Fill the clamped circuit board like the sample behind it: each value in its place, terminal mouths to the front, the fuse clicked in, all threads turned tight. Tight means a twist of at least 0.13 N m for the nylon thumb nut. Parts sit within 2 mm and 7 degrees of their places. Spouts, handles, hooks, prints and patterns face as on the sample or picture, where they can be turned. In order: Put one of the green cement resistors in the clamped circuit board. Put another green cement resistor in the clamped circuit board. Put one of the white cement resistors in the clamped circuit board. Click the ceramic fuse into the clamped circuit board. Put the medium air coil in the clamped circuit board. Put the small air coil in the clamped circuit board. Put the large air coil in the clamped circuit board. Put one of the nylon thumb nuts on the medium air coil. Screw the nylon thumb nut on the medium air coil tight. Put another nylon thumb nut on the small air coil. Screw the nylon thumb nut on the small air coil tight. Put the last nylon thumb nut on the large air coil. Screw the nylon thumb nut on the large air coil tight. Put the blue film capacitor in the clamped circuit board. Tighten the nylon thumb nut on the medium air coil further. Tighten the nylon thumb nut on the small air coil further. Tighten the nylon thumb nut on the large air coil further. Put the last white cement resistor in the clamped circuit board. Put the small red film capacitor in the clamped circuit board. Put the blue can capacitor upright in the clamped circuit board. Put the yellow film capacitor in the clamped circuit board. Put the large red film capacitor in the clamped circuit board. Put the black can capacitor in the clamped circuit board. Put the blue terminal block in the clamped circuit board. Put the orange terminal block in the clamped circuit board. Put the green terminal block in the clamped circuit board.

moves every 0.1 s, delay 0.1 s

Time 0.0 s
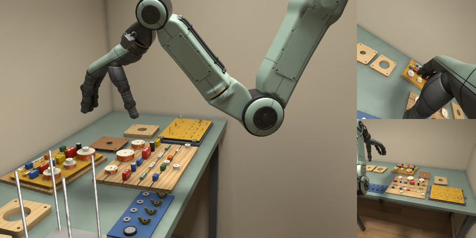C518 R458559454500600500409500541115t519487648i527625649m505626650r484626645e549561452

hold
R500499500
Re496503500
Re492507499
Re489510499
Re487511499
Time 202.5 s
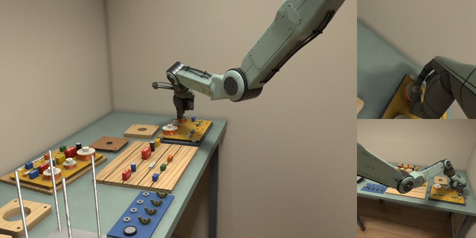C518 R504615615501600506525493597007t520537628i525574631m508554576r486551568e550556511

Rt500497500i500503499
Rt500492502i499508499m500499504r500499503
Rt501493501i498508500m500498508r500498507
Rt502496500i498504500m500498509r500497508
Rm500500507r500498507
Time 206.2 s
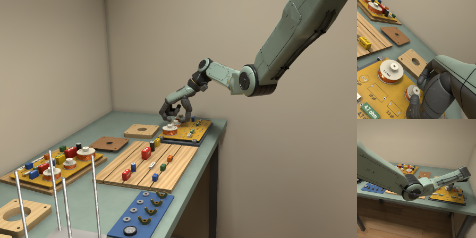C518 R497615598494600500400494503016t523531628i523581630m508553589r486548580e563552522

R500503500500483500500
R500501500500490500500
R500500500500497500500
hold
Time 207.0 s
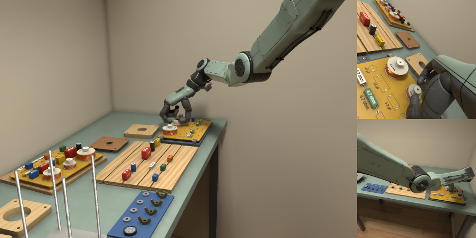C518 R497616598494600499401494487013t523533629i524579630m508553589r486548580e561546528

Ri500495500
Ri500495500
Rt499501500i500495500
Rt500497500i501495500
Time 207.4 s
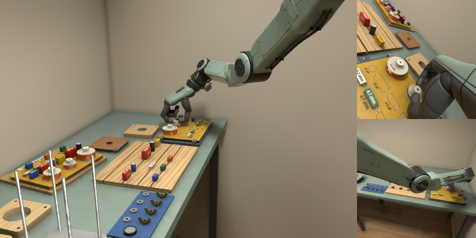C518 R497616598494600499401494487008t522536629i524574631m508553589r486548580e561546528

Rt500500499i500499499
Rt501505498i501496498m500500497r500501497
Rt501509497i501493496m500499496r500500496
hold
Rt500508497i501491496m500500496r500500497
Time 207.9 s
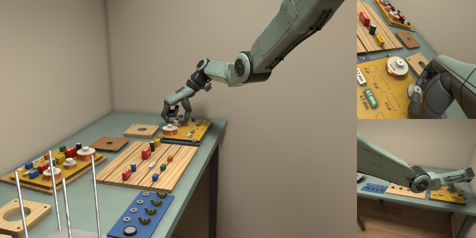C518 R497616598494600499401494487005t523537628i524572630m508552586r486548576e561546528

Rm500500496r500500497
Rm500500496r500500497
Rm500500496r500501497
R501500500500504500500t502514494i503486492m500500496r500501497
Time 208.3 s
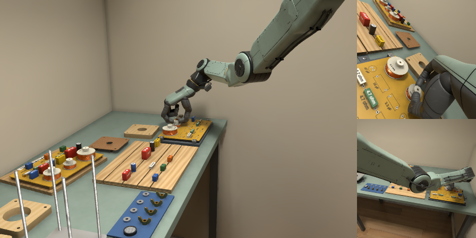C518 R497616598494600499401494487005t522538628i524572630m508552581r486549572e561546528

R501500500500512500500t503522489i505478487m500501497r500501497
R501500500500517500500t503524487i505476485m500501498r500501497
R501500500500518500500t503525487i505476485m500501498
R501499500500518500500t505525487m500501498r500502498
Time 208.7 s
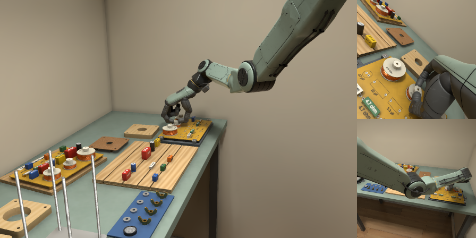C518 R497616598494600500400494506004t520539627i524571630m508553578r486550569e563552522

R501499501501518500500
R501499501501518501500
R501499501500518501500
R501499501500518500500
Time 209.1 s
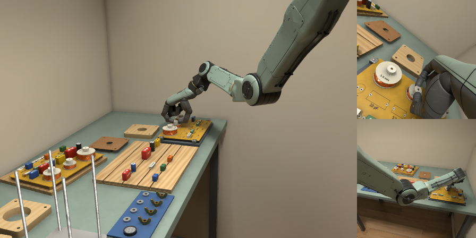C518 R498616598494600502407494536004t519539627i525571630m508554576r486552567e565562511

R501499501500518500500
R501499500500518500500
R501499500501519500500
R502499501501519500500
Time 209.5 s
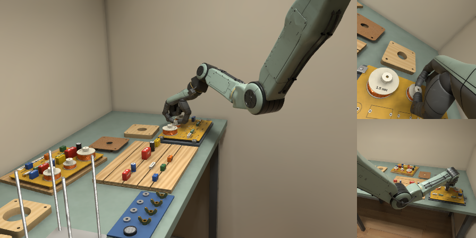C518 R498616598495600504421494561004t518539627i525571630m508554576r486552567e566566504

R502499500500518500500
R502499500500518500500t510525487
R502499500500519499500
R502499501500515499500
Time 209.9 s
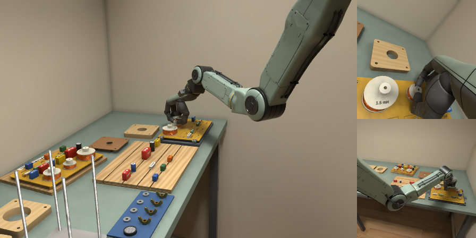C518 R498616597496600505437494578004t518539628i525571630m508554576r486552567e565568500

hold
hold
R503499502500501500500
hold
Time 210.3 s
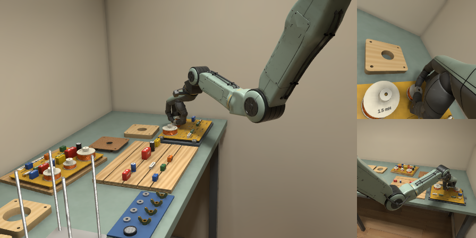C518 R498616597497600505445494583003t519539628i525570630m508554576r486552567e564569498

hold
R503499501500508500500
R503499501500515500500
R503499501500511500500
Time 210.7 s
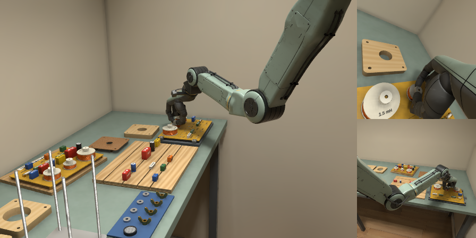C518 R498616597497600505452494587003t519539628i525570630m508554576r486552567e564569497

Rt510525486
hold
hold
R502499500500508500500
R502499500500515500500
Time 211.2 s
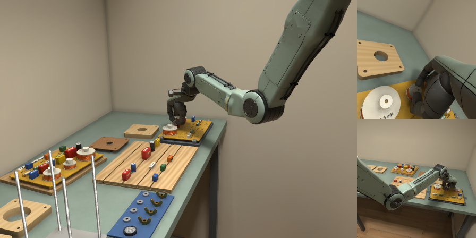C518 R498616597497600506457494590004t519539628i525570630m508554576r486552567e563569497

R502499500500511500500
hold
hold
Rt509520491i503482490
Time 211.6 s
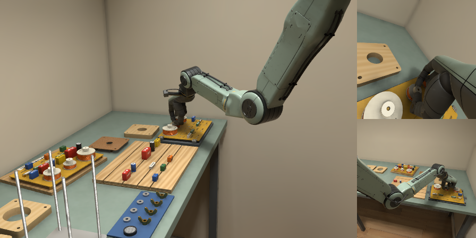C518 R498616597498600506470493595004t519539628i525570630m508554576r486552567e562569496

R502499500t503507497i501493497
Rt500499500i501500500
Ri501500500
Rt500499499i500500499
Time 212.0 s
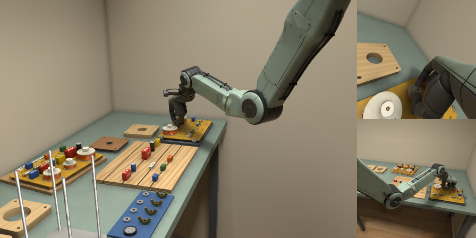C518 R498616598498600506470493595006t518538628i525572631m508554576r486552567e562569496

Ri500500499
Rt501497500i500502499
Rt502493502i499508499m500499504r500499503
Rt503491501i498510499m500500507r500499506
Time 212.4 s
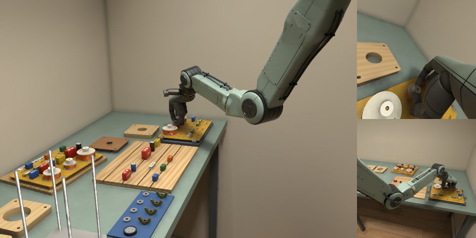C518 R499616598498600506471493595011t519534628i525576630m508554577r486551568e562569496

Rt502496500i498507500m500500507r500499506
Rt502501500i499502501m500500507r500499507
Rt501503500i500499501m500499506r500499506
Rm500499505r500498505
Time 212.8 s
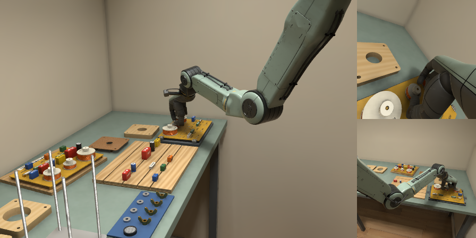C518 R499616597498600506471493595017t522531629i523582631m508553587r487550577e562569496

Ri500499500
hold
R500500500500499500500
R500498500500492500500
R500496500500485500500
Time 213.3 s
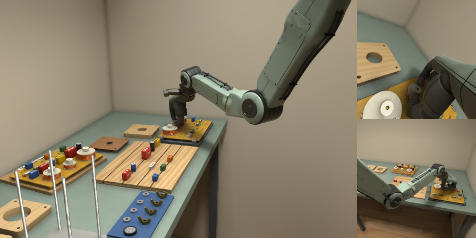C518 R498616597498600506468494595015t522532629i523581631m508552589r487548579e562569496

R501493500500483500500
R500491500500482500500
R500489499500482500500
R499488497499482500500
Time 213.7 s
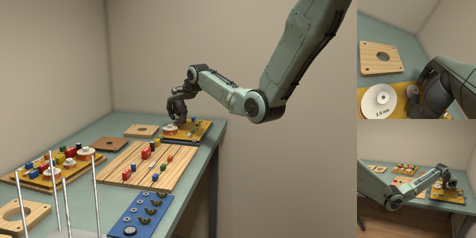C518 R498613597497600506444493583016t522532629i523581631m508552589r487548579e564569498

R497492492499482500500
R495496487500482500500
R494499483500482500500
R493500481499482501500
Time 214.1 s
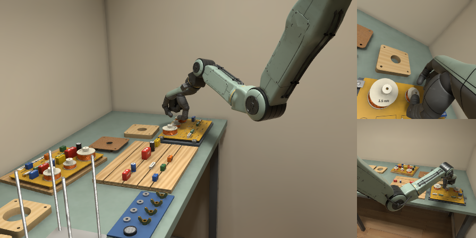C518 R497610594496600505426494567016t522532629i523581631m508552589r487548579e565568500

R493501480499482501500
R493500480499482500500
R493500481499483500500
R494500484499483500500
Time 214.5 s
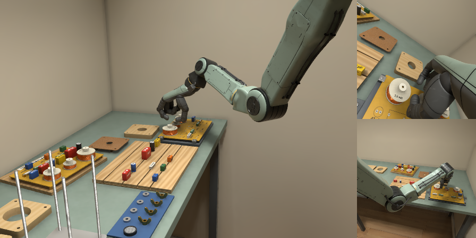C518 R494610585494600503410494543016t522532629i523581631m508552589r487548579e566568500

R495502486499482500500
R496504489500482500500
R497507495500482500500
R499508498499482500500
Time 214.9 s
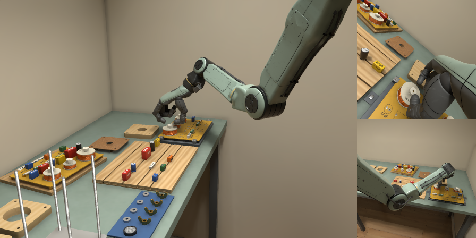C518 R492611578494600502401494514016t522532629i523581631m508552589r487548579e564566504

R500506500499482500500
R501505501500484500500
R500502500500490500500
hold
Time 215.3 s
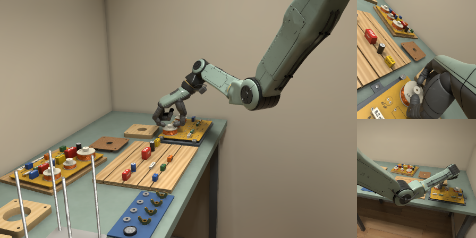C518 R491614578494600500401494490016t522532629i523581631m508552589r487548579e563562510

R500500499
hold
hold
hold
Rt500503500i500496500
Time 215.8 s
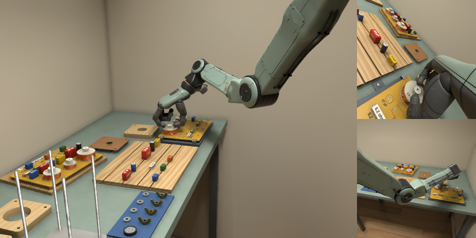C518 R491614578494600499401494487016t522532629i523581631m508552589r487548579e562561510

Rt500504500i500495500
Ri500495500
Rt500503500i501495500
Ri501495500
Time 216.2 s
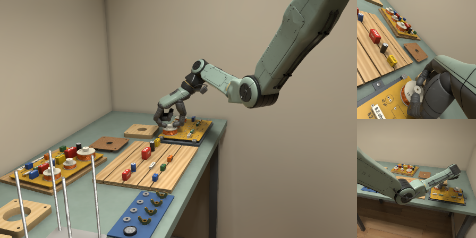C518 R491614578494600499401494487009t522536629i524575631m508552589r487548579e562561510

Rt500501500i501495500
Rt500499499i500498499
Rt501503498i501496497m500500498r500500498
Rt501507497i501493496m500500496r500500496
Rt501508497i501493496
Rt501505499i501494498m500500496r500500496
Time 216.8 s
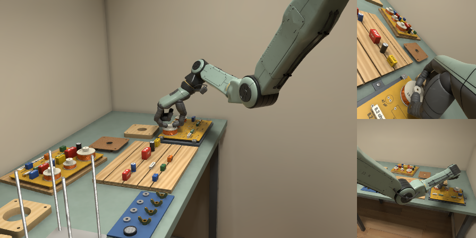C518 R491614578494600499401494487006t523537628i524572630m508553586r487548577e562561510

Rt500502500i500496499m500500496r500500497
Rm500500496r500500497
Rt500503499m500500496r500501497
Ri501496498m500500496r500501497
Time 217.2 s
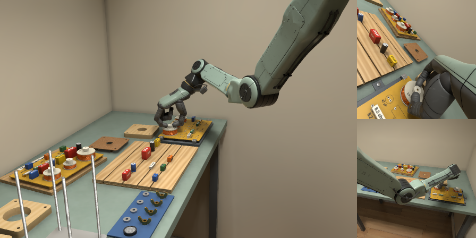C518 R491614578494600499401494487006t522537629i524572631m508553582r487548573e562561510

R500500500500504500500t500506498i501493497m500501497
R500501501500511500500t501510496i502489495r500501498
R501501500500517500500t501511495i502488494m500501499
R501501500500518500500t502513494i503488493m500500498r500501498
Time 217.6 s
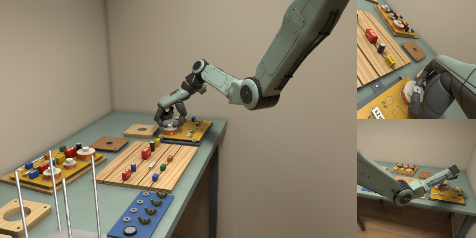C518 R491614578494600500400494499006t522537628i524571630m508553578r486550570e564564506

R501501500500518501500t502515493i503485492r500501498
R501501500500518501500t503518492i503483491m500500499r500501499
R501501500500518500500t503520491i503481489r500501499
R501501500500518499500t503522489i504479487
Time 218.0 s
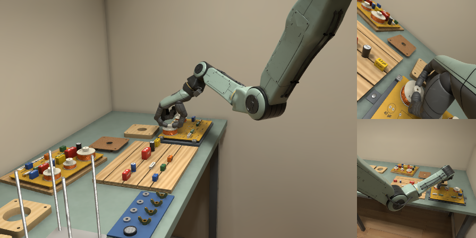C518 R492614578493600501403493523005t522538628i524571630m508553576r486551568e566568500

R501501500500518499500t504524487i505477485
R501501500500518500500
R501501500500518500500
R502501500500518499500
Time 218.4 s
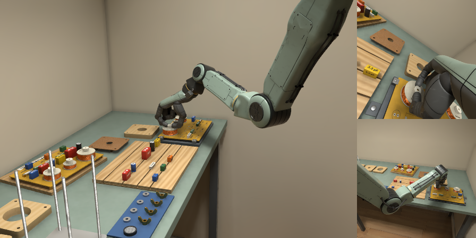C518 R492614578494600503415493552004t520539628i525571630m508554576r486552567e567572491

R501501500500518499500
R501500500500518499500
R502500500500519499500
R502501500500519499500
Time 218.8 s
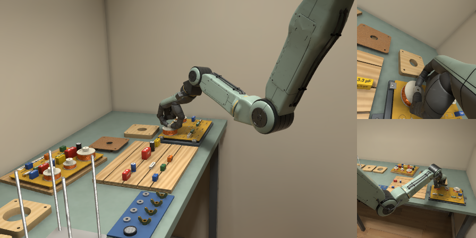C518 R492614578495600505429493571004t519539628i525572630m508554576r486552567e567574488

R501500500500514499500
R501500500499507499500
Rt509523488
hold
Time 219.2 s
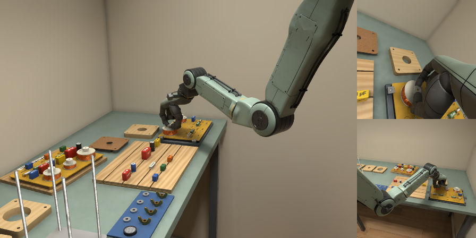C518 R492614578496600505445493583004t518539627i525571630m508554576r486552567e567574485

hold
R500500499500508500500
R500500499500516500500
R500500498500518499500
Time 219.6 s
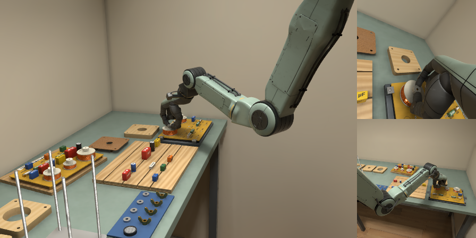C518 R493614579496600506452493588003t519540627i525571630m508554576r486552567e566574485

R499500498500517499500
R498499498500511500500
Rt510522488i504479486
hold
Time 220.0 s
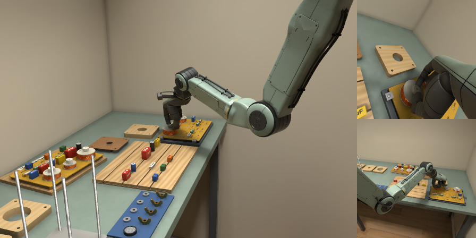C518 R493614579498600506470494595002t517540627i525570630m508554576r486552567e564574484

R498499498
R498499498500502500500
R498499498500508500500t512522488i504478486
R498499498500513500500
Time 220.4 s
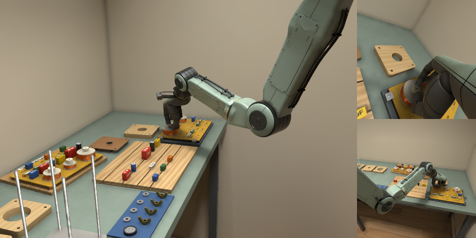C518 R493614579498600506473494596002t517540627i525570630m508554576r486552567e563574484

R498499498500510500500
R497499498
hold
R497499498500501499500
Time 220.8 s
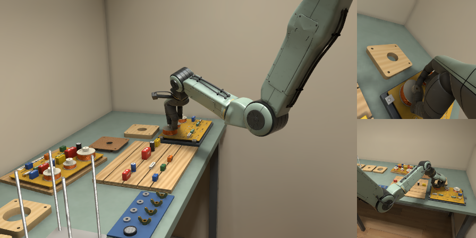C518 R493614578498600506483494598002t518540627i525570630m508554576r486552567e562574484

hold
hold
R497499498500508500500
R497499498500515500500
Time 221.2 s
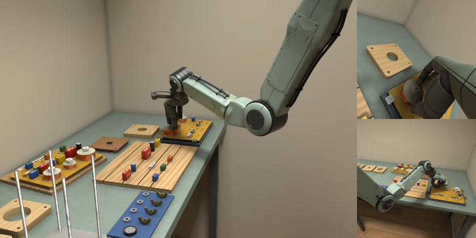C518 R494614578499600506483494598002t518540627i525570630m508554576r486552567e562573484

R497499498500511500500
Rt505521489
hold
hold
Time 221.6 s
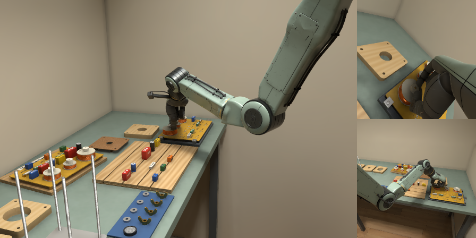C518 R495614578500600506498494600001t520541626i525569629m508554576r486552567e560573485

Rt505516493i503484491
Rt502505498i501494498
Rt501499500i499500500
Ri499500499
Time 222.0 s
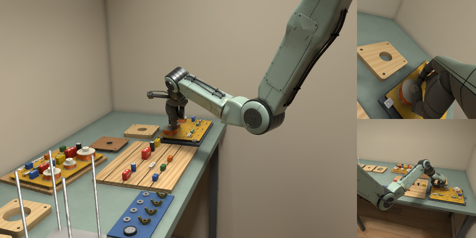C518 R494614578500600506498494600001t518541627i525570630m508554576r486552567e560573485

Rt502499500
Ri500499499
Rt502497500i500501499
Rt503493500i499506499m500499504r500499503
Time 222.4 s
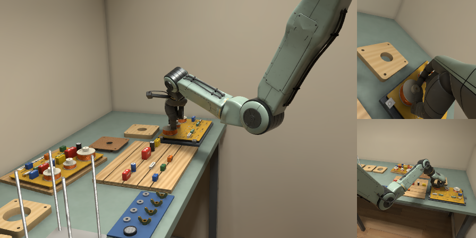C518 R494614578500600506498494600005t518539627i524573630m508554576r486552567e559572485

Rt505489502i499510499m500499508r500499506
Rt504492501i499510500m500498509r500499506
Rt502499501i500504501m500500507r500499507
Ri500499501m500500505r500499506
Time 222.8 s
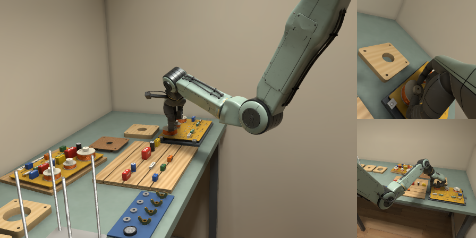C518 R493614578500600506498494600019t522529628i523583629m508552585r487550573e559572485

Rr500498505
Rt500501500m500500502r500499503
hold
hold
R500494500
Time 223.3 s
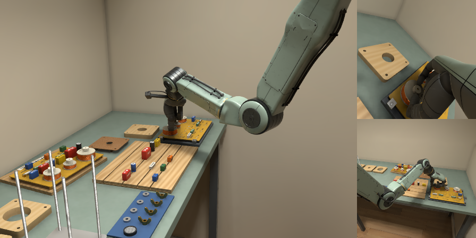C518 R493614578500600506498494600015t522532628i523581630m508552589r487548580e559572485

R500488500
R500483500
R500482500
R500488500
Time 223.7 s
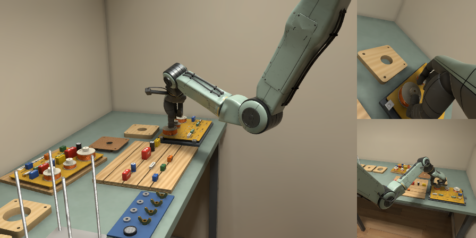C518 R493609578500600506498494600015t522532629i523581630m508552589r487548580e559572485

hold
hold
hold
R499500493500493500500t500501500i500499500
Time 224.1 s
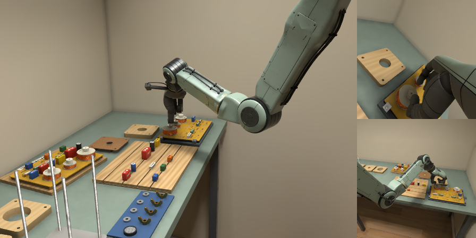C518 R493606578500600506498494600015t522532628i523581630m508552589r487548580e558572486

R497500486501485500500t500504500i501495500
R496500477501483501500
R495500469500483501500t500504500i501495500
R493500463500482500500i500497500
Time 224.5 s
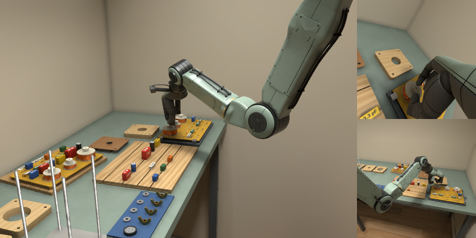C518 R491606568498600507474493596009t522535629i524576630m508552589r487549580e564575479

R492500459500482500500t500502500
R492501456500483501500t500502500
R492500456500483501500t500503498i501495498m500500499r500500499
R492500456499483500500t500499500i500500501m500500501r500500501
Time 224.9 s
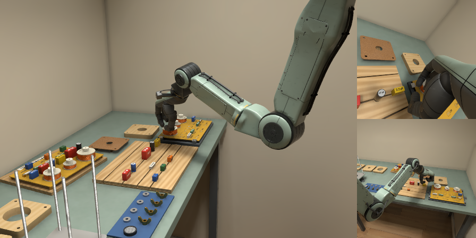C518 R487606549496600507449492585005t523539628i524573630m508552589r487549579e572579470

R492501456499483500500t500500499i500499500m500500501r500499500
R492501456499482500500t499500501i499503501r500500501
R492500456499482500500t500501501
R492500456500483501500t500500501i500501500
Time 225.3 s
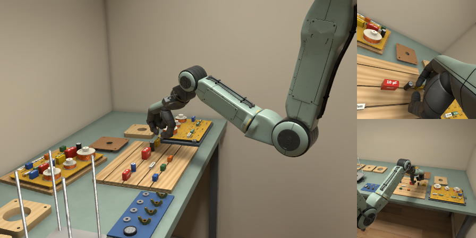C518 R484606529495600506428492569005t522539628i524574630m508552590r487548580e579580463

R492501456500483501500
R492502461499482500500
R493504468499482500500
R495508479499483501500
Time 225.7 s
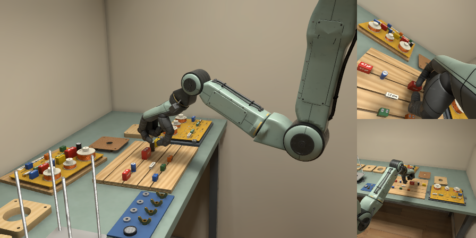C518 R481607514493600505414491550005t522539629i524574630m508552590r487548580e583581459

R498510488499484501500
R499506495499490500500
R500502500
hold
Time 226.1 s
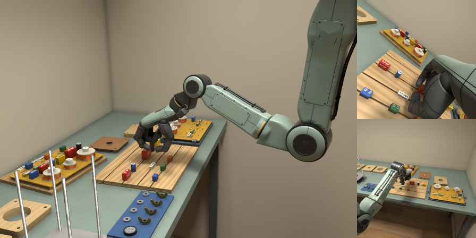C518 R480610509492600503406491533005t522539629i524574630m508552590r487548580e584581459

R500500500
R500501500
R500505500
R500511500
R500516500
